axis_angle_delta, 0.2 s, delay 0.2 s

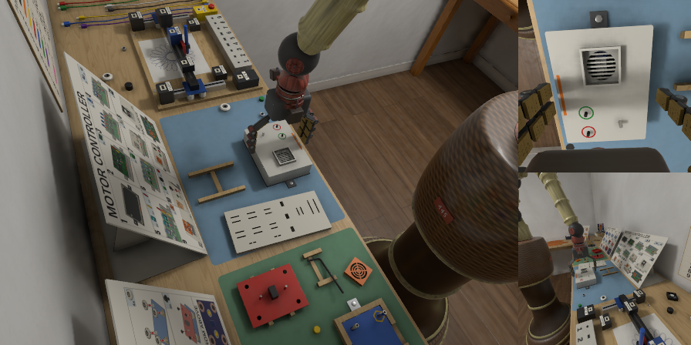R 509 -288 51, 1 0 -100, 99 11 1, 132. Base. Camera 788 252 755, -24 -54 -81, -96 28 10

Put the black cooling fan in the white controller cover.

position: 5.8 1.4 6.5; rotation: 0.03 0.03 -1.00 8.6; gripper: 9.2
